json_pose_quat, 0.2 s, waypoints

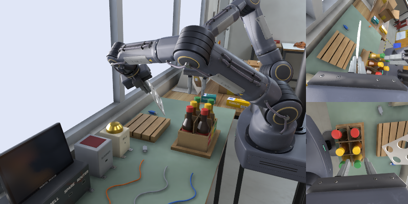R 360 35 214, 0 0 -100, 100 0 0, 44. L 545 127 223, -20 -65 -74, -82 -31 48, 3. Base. Camera 134 1017 555, 37 -85 -37, -92 -40 2
{"right": {"position": [0.360, 0.035, 0.214], "rotation": [0.000, -0.707, -0.707, -0.002], "gripper": 0.044}, "left": {"position": [0.545, 0.127, 0.223], "rotation": [0.351, 0.804, -0.472, 0.085], "gripper": 0.003}, "base": [0.000, 0.000, 0.000]}

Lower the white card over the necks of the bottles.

{"right": {"position": [0.360, -0.017, 0.222], "rotation": [0.001, -0.707, -0.707, 0.000]}, "left": {"position": [0.518, 0.129, 0.224], "rotation": [0.443, 0.812, -0.369, 0.084], "gripper": 0.000}}
